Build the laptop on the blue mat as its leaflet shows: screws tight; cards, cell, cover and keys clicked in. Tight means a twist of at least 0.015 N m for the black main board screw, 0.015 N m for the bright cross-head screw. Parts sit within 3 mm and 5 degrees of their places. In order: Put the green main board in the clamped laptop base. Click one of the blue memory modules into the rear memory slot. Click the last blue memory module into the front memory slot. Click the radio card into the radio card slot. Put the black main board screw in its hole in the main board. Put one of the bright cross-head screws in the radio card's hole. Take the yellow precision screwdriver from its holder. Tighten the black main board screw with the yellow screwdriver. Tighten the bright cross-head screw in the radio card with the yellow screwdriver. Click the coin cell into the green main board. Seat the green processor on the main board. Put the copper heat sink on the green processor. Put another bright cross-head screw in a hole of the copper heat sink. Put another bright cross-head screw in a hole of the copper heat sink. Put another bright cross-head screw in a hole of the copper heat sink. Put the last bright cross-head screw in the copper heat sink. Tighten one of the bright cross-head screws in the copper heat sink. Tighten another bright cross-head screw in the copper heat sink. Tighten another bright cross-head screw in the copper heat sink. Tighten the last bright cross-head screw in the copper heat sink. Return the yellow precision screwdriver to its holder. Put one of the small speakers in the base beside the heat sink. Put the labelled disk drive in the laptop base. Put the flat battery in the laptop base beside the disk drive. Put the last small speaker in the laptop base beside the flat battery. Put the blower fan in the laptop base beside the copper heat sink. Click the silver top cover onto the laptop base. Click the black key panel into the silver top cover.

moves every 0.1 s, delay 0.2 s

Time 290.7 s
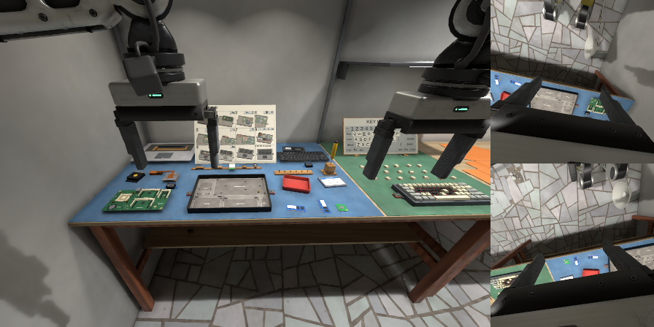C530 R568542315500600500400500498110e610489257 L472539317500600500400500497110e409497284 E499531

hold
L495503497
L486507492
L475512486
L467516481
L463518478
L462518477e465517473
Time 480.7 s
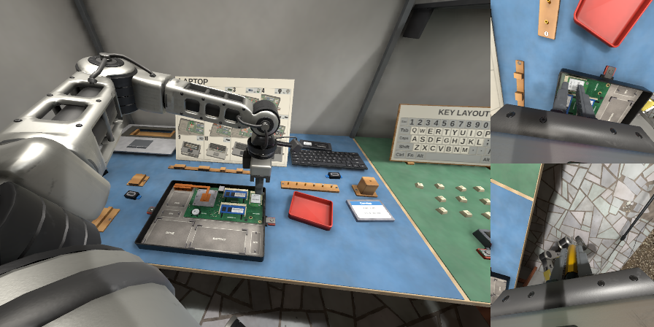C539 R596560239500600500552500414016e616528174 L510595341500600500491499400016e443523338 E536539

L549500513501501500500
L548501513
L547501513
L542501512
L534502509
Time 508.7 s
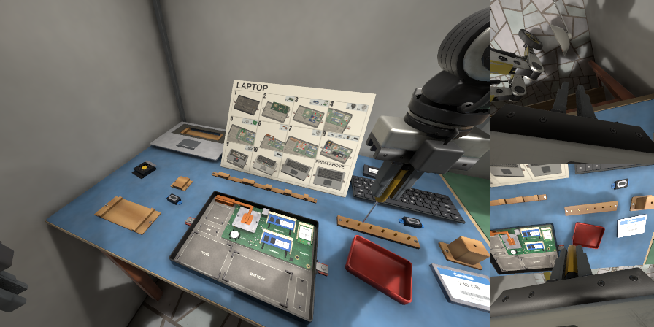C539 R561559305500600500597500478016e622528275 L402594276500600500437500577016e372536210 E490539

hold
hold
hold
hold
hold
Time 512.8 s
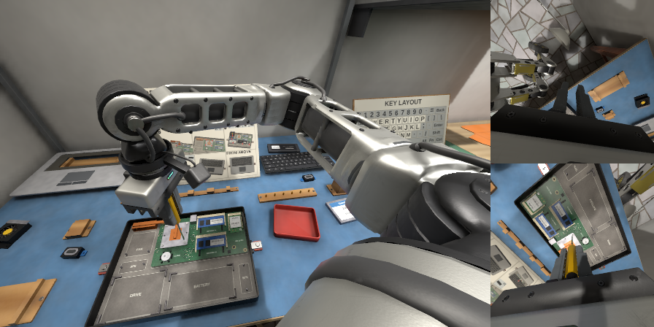C539 R465576305500600500483500402016e526534341 L405559234500600500425500566016e390520165 E461539

hold
R500503499
R500505498
R500506498
R500506499500504500500
R500504500500524500500
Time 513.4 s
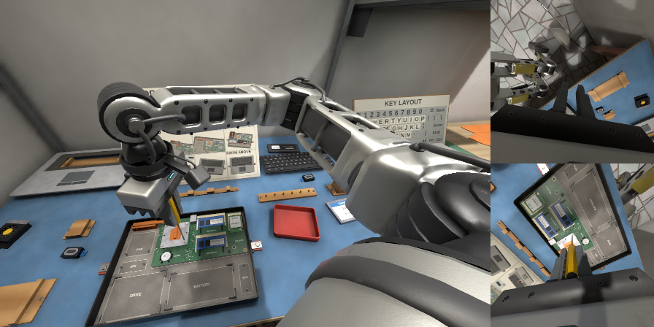C539 R465577305500600500482500402016e526534341 L405559234500600500425500566016e390520165 E461539

R500502500500547500500
R500502500499558500500 L500500500
R500502500499560500500
R500502500500560500500
R500502500500560500500
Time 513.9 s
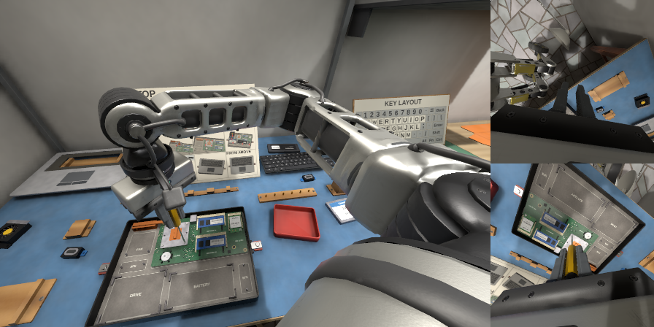C539 R465578304500600500432500427016e526535341 L405559234500600500425500566016e390520165 E461539

R500502500500560500500e502496501
R500502500500561501500
R500502500500561501500
R500502500500560500500
R500502500500560500500
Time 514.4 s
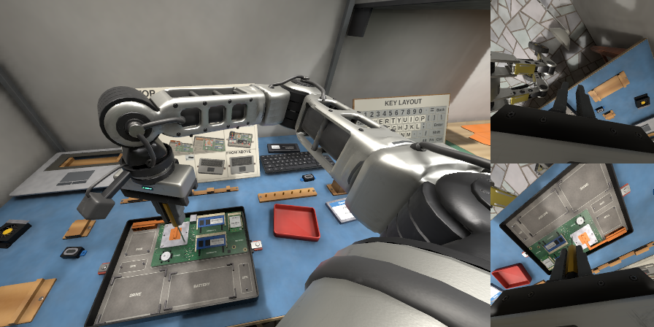C539 R465578305500600500402500519016e526533341 L405559234500600500425500566016e390520165 E461539

R500502500500561500500
R500502500500561501500
R500502500500560501500
R500502500500560500500
R499502500500561500500
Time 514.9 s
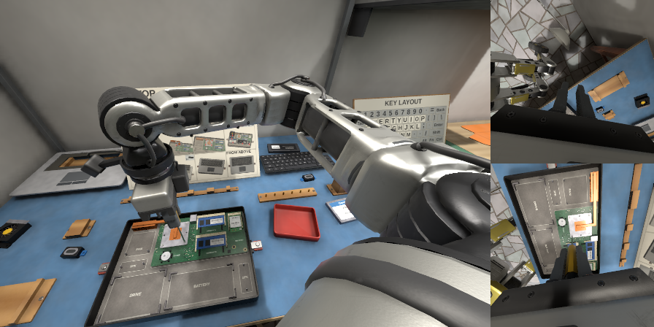C539 R465578304500600500485500599016e526533341 L405559234500600500425500566016e390520165 E461539

R500502500500561500500
R500502500500560500500e502497501
R500502501500560500500
R500501501500556500500
R500498501500536500500
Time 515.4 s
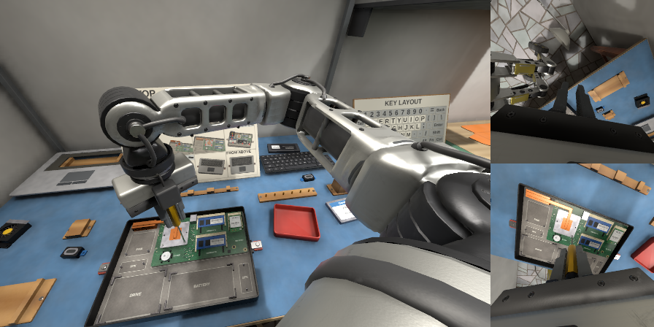C539 R465578304500600500583500556016e527532341 L405559234500600500425500566016e390520165 E461539

R500496500500510500500
R500496500500478500500
R500498500500453500500
R500499500500442500500
R500500500500440500500
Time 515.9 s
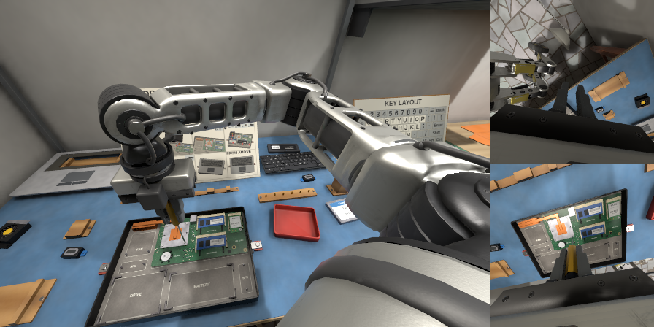C539 R465577305500600500598500521016e527532341 L405559234500600500425500566016e390520165 E461539

R500500500500440500500
R500500500500441500500
R500500500500441500500
R500500500500440500500e501498501
R500500500500440500500
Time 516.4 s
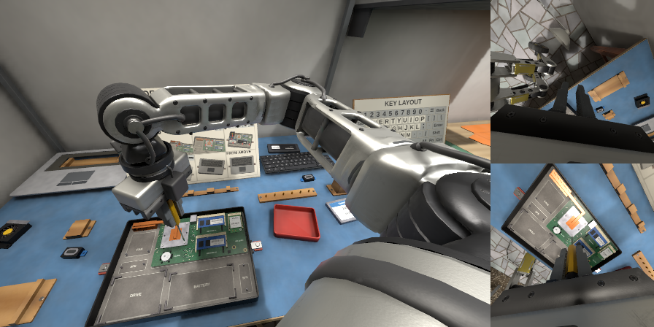C539 R465577305500600500526500597016e526533341 L405559234500600500425500566016e390520165 E461539

R500500500500440500500
R500500500500440500500
R500500500500440500500
R500500500500441500500
R500500500500441500500
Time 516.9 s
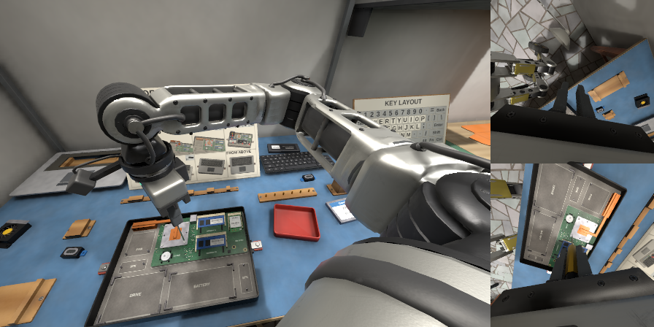C539 R465577304500600501424500565016e526533341 L405559234500600500425500566016e390520165 E461539

R500500500500440500500
R500500500500440500500
R500500500500440500500
R500500500500440500500
R500500500500440499500
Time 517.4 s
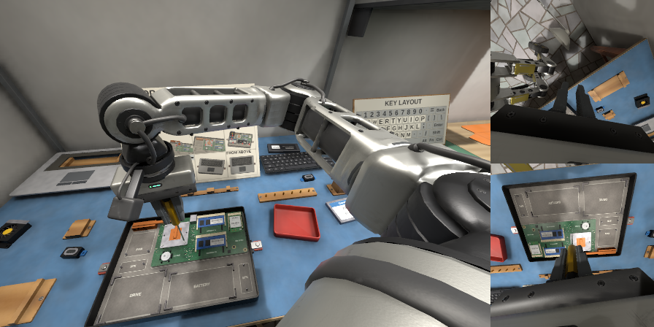C539 R465577304500600500408500460016e526535341 L405559234500600500425500566016e390520165 E461539

R500500500500445499500e499498500
R500500500500465500500
hold
R500499500500498500500
hold
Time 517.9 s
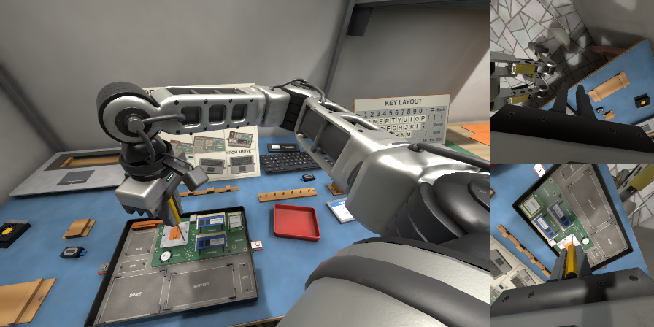C539 R465577305500600500481500402016e526534341 L405559234500600500425500566016e390520165 E461539

R499501500
R500504500
R500506500500504500500
R500504500500525500500
R500502500500547500500
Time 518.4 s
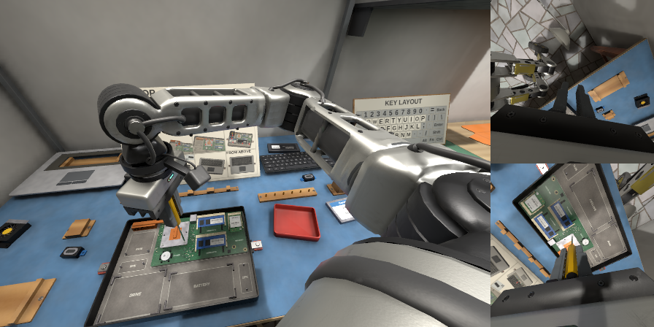C539 R465577305500600500483500401016e526535341 L405559234500600500425500566016e390520165 E461539

R500502500500557500500
R500502500500560500500
R500502500500560500500
R500502500500560500500
R500502500500561500500
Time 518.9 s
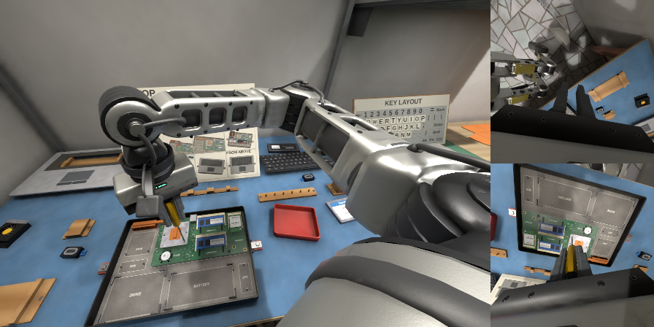C539 R465578305500600500412500453016e526535341 L405559234500600500425500566016e390520165 E461539

R500502500500561500500
R500502500500560500500
R500502500500560500500e501498500
R500502500500560500500
R500502500501560500500
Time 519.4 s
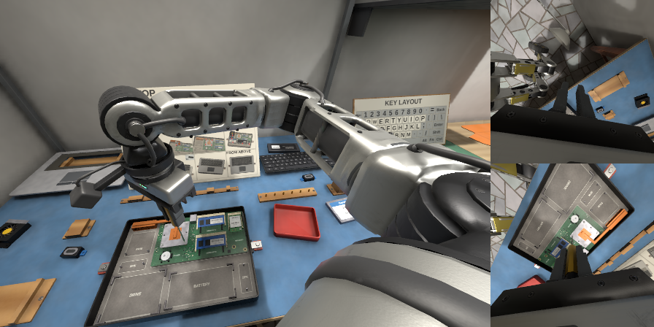C539 R465578305500600500413500550016e526535341 L405559234500600500425500566016e390520165 E461539

R500502500501560500500
R500502500500560500500
R500502500500560500500
R500502500500560500500e500497500
R500502500500560500500
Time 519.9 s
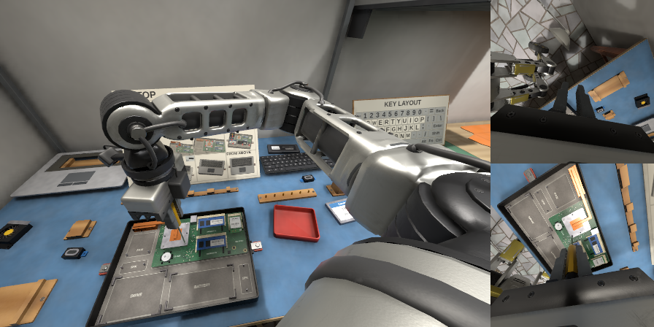C539 R465579305500600500518500598016e526536341 L405560234500600500425500566016e390520165 E461539

R500502500500560500500
R500502500500559500500
R500502500500559500500
R500502500500560500500
R500501500500556500500
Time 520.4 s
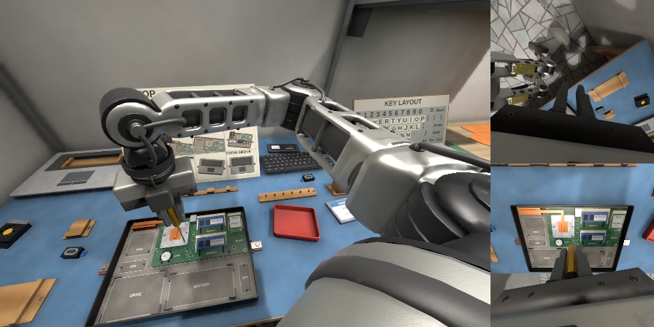C539 R465578304500600500596500527016e526534341 L405559234500600500425500566016e390520165 E461539

R500498500500535500500
R500495500500509500500
R500495500500477500500
R500498500500453500500
R500500500500443500500
